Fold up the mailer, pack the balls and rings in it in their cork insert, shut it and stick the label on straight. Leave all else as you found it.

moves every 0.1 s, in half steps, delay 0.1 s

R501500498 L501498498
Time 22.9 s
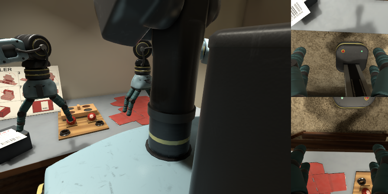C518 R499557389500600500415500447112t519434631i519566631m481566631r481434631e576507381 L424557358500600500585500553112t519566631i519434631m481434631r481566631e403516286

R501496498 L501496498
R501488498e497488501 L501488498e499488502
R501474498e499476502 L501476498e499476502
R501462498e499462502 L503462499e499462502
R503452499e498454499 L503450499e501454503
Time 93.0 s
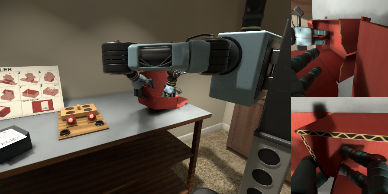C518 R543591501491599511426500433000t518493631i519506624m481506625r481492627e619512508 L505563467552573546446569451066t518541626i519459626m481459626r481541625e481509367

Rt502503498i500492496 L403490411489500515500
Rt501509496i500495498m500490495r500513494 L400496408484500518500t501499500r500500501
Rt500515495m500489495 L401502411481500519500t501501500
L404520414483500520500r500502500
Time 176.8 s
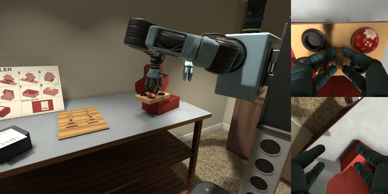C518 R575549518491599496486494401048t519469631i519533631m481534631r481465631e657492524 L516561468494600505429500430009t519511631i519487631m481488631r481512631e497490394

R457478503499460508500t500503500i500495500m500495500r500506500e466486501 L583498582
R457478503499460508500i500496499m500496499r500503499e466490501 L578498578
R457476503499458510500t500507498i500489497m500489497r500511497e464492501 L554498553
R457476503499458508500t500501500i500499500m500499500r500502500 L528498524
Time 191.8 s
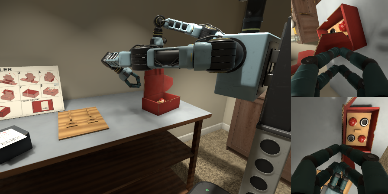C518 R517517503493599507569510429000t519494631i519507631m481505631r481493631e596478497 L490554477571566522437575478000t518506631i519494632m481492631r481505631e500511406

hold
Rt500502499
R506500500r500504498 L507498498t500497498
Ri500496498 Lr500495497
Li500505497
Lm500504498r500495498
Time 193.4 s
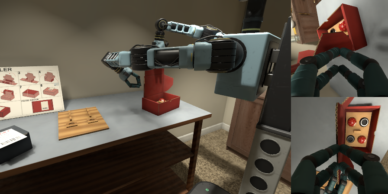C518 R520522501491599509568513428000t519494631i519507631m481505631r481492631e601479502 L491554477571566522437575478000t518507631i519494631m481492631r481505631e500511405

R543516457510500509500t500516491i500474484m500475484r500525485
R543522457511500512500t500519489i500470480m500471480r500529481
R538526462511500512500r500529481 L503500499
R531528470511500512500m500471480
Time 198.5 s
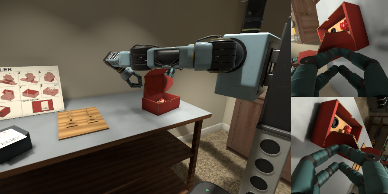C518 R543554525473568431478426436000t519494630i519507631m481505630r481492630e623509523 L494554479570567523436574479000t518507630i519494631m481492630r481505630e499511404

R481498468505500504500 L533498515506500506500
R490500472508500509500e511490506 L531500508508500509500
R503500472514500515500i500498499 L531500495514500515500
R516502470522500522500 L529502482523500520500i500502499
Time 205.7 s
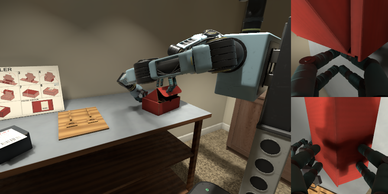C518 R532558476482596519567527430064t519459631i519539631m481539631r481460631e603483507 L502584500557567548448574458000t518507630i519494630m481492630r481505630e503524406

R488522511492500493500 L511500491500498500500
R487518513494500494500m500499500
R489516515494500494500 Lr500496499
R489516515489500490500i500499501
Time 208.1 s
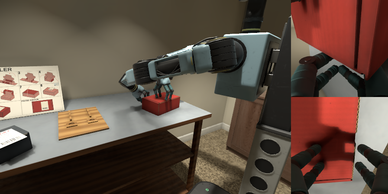C518 R531573477506600494569491428062t519460631i519539631m481538631r481463631e597499506 L504584499557567549449575457000t518507630i519494630m481492630r481505630e502525405

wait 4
Rt499500500
hold
hold
R503488499t500507500i500493500m500493500r500507500 L494498506r500497499
R504472501498504499500t500512500i500488500m500488500r500512500 L482496509t500503500i500497500m500499500r500503500
R508452521500520500500t500512500i500488500m500488500r500512500 L463478486t500511501i500489501m500491501r500512501
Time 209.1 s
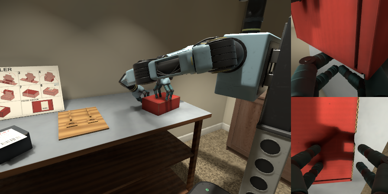C518 R531572476507600493569490428062t518461631i519539631m481539631r481461631e597499506 L504584499557567549449575457000t518507630i519494630m481492630r481505630e503525405

R513440542502540501500t500505500i500496500m500496500r500504500 L441456455t500515501i500484501m500487501r500516501
R516438554504562499500t500509498i500486497m500486497r500514497 L426442430t500512501
R516442554504576499500t500504500i500495500m500495500r500504500e536462520 L422438422500498500500t500506500r500508500
R516446554504586499500t500506499i500490498m500490498r500510498e531460514 L422444418502488501500t500501500i500497500m500497500
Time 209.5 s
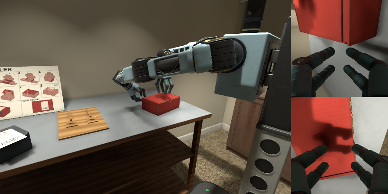C518 R533563483505600493552491415040t518472631i519528631m481528631r481472631e602494510 L494578494556567549449574457023t518520631i519482631m481482631r481518632e500522402

R516446554506588500500t500513497i500481494m500481494r500519494 L423452414506478500500
R517446552507588498500t500503500i500495500m500496500r500504500 L426464406512464502500t500499500m500501500
R515446549507588498500t500497501i500506502m500506502r500495502 L430472399516454501500t500499500i500501500m500501500e482484355
R515446549506588500500 L434486394516448501500r500499500
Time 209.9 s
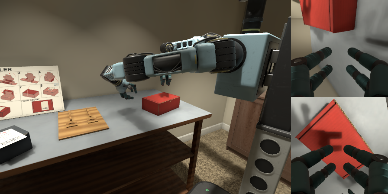C518 R535553492502600495501495400013t518483629i519512628m481513627r481487627e608486512 L479570479549565558454576453027t518521631i519479631m481479631r481521631e494518384

R515446551506588500500i500509502 L436496393516448501500t500499500
R517448552506590500500r500496501 L439504392516446501500t500499500i500501500
R515452549504584499500 L439506392518446502500
R512466533504558499500 L439508390518446502500
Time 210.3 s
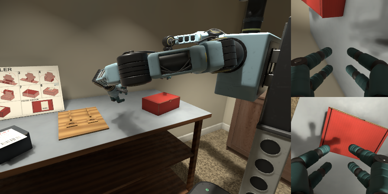C518 R537544502500600498448498415031t518476631i519524631m481524631r481477631e613480513 L466568460526558577470581449025t518520631i519480631m481480631r481520631e496516358

L439510392518448502500
L441510392516448501500
L440510394516446501500
R502500501500500500500 L440510394518446504500
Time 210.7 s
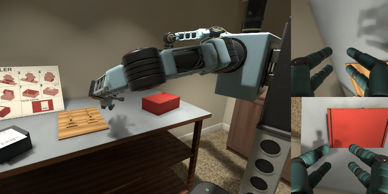C518 R539539506500600500428500431032t518476631i519524631m481524631r481476631e615478513 L454570441498549587486586451024t518520631i519480631m481480631r481520631e503513340

L442510395518446504500
L440510394516446503500
L440510394516446501500
L438510393516446501500
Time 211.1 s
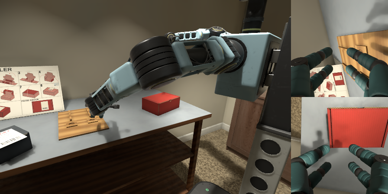C518 R538540506500600500428500431032t518476631i519524631m481524631r481476631e615478513 L443572422468539586500591459024t518520631i519480631m481480631r481520631e509509331

L438510393518444502500
L437508395518444504500
L437508395518444504500
L437508395518444504500
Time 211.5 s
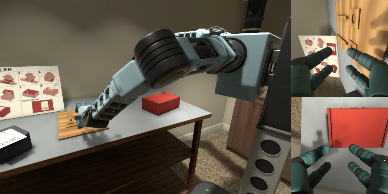C518 R538540506500600500428500431032t518476631i519524631m481524631r481476631e615478513 L431574402441531574512595470024t518520631i519480631m481480631r481520631e511506328

L436508395518444504500
L437508397514450502500
L437506397512460502500
L435506397508476502500
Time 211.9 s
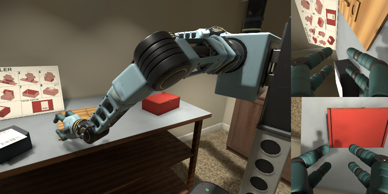C518 R538540506500600500428500431032t518476631i519524631m481524631r481476631e615478513 L418576382419523554518597485024t518520631i519480631m481480631r481520631e511508328

L434506394
L436506395
L440506400502498501500
L459502434
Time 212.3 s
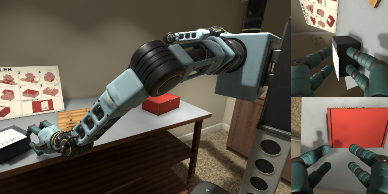C518 R538540506500600500428500431032t518476631i519524631m481524631r481476631e615478513 L406577363414521546518598490024t518520631i519480631m481480631r481520631e509512331

L480498470
hold
hold
hold
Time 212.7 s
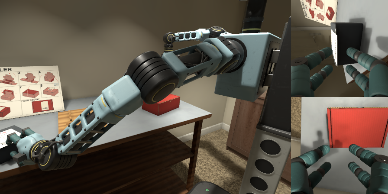C518 R538540506500600500428500431032t518476631i519524631m481524631r481476631e615478513 L401578354413521545519598490024t518520631i519480631m481480631r481520631e507517334

hold
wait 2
L503496503
hold
hold
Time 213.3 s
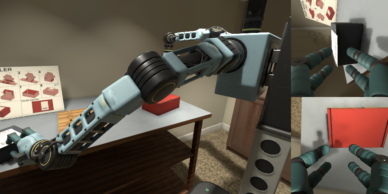C518 R538540506500600500428500431032t518476631i519524631m481524631r481476631e615478513 L401578355413521545519598491024t518520631i519480631m481480631r481520631e507517334

hold
L482498511i500501500r500499500
L461498523t500496499i500507498m500506498r500493498
L453498527t500497500i500502500m500503500r500498500
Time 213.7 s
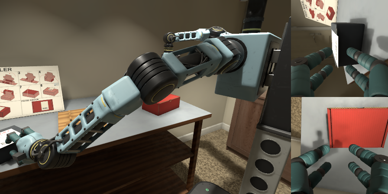C518 R538540506500600500428500431032t518476631i519524631m481524631r481476631e615478513 L399578356413521545518598490023t518520631i519480631m481480631r481519631e507517335

L461496523t500495499i500507498m500507498r500493498
L479496514t500501500i500499500m500499500r500501500
Lt500501501i500499501m500499501
Lr500503501
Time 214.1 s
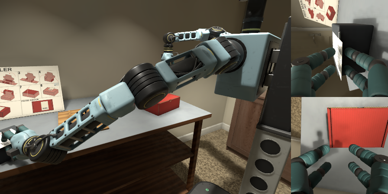C518 R538540506500600500428500431032t518476631i519524631m481524631r481476631e615478513 L392578359413521546519598490016t518517631i519485630m481484630r481515630e503524343

R504498499
hold
Lt500493499i500506500m500505500r500496500
hold
Lm500505500r500495500
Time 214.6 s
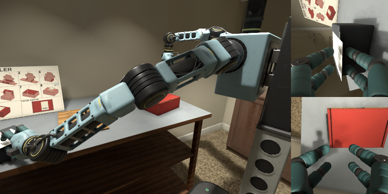C518 R538540506500600500428500431032t518476631i519524631m481524631r481476631e615478513 L392578359413521545519598491017t518517632i519483631m481483631r481517631e503524343

Lt500495500i500506500m500505500r500496500
Lt500496500i500506500m500505500r500496500
Lt500496500i500506500m500505500r500495500
Lt500495500i500505500m500505500
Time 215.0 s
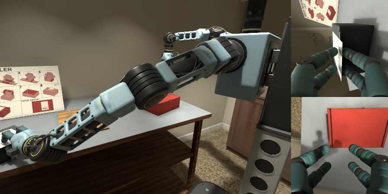C518 R538540506500600500428500431032t518476631i519524631m481524631r481476631e615478513 L392578359413521545519598491003t518509631i519491631m481489631r481512631e503524343

Lm500505500r500496500
Li500501499r500495500
L502498501t500497498i500506497m500504498r500497499
Lt500493496i500513494m500510495r500492496
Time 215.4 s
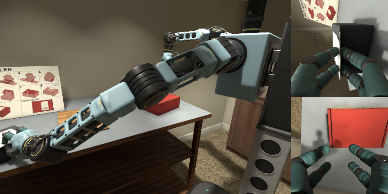C518 R539539506500600500428500431032t518476631i519524631m481524631r481476631e615478513 L392578359413521545518598491000t518507632i519492632m481493632r481507631e503524343

Lt500490495i500519491m500516491r500487493
L502496501t500489495i500519491m500517491r500486493
L502486501i500518491r500486493
L504470501m500515492
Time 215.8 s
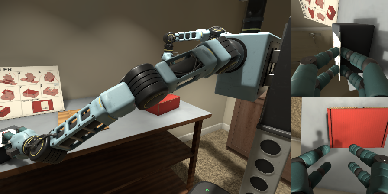C518 R538540506500600500428500431032t518476631i519524631m481524631r481476631e615478513 L392578359413521545518598491000t518506631i519494631m481494631r481506630e503524343

L506434502
L512404508
L534406537
L558432567499502502500
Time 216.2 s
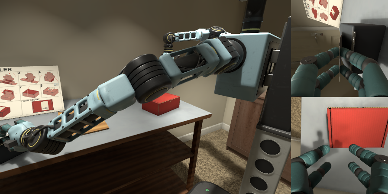C518 R538540506500600500428500431032t518476631i519524631m481524631r481476631e615478513 L392569360413521545519598491000t518506631i519494631m481494631r481506630e505516337

L573466593500506500500
L578486601500510500500
L581496606500514500500
L583498605500514500500
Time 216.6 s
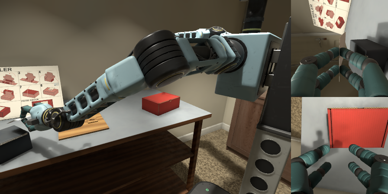C518 R539540506500600500428500431032t518476631i519524631m481524631r481476631e615478513 L402560374414521547518598490000t518506631i519494631m481494631r481506630e511506328

L583498605500514500500
L581498605500514500500
L581500605500514500500
L580500604500514500500
